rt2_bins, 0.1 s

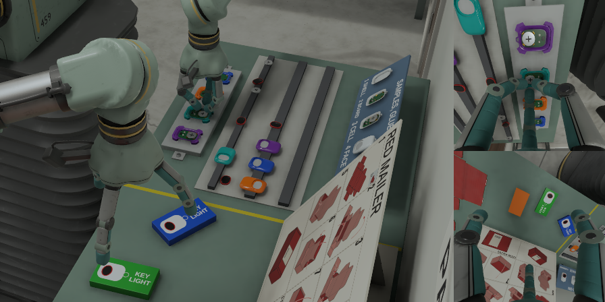R 464 -410 220, 0 0 -100, 0 100 0, 142, tips 0 -82 147, 71 41 147, -71 41 147. L 371 81 32, 0 0 -100, -85 -52 0, 9, tips 0 13 146, 11 -6 146, -11 -6 146. Camera 821 -1009 946, -26 70 -66, 93 36 2

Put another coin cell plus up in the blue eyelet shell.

0 128 128 128 128 128 128 0 128 128 128 128 128 128 128 128 128 131 137 129 128 128 155 230 128 128 128 128 128 128 128 128 128
